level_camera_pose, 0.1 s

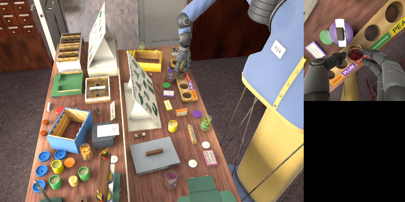R 199 1090 1337, 1 100 1, 65 -1 76, 43, tips 0 -32 176, 15 34 178, -15 34 178. Base. Camera 1956, 0 72 70, 100 0 0
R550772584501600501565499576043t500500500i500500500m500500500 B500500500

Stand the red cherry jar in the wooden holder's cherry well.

R550773584501600501565499576045t500498500i500502500m500502500
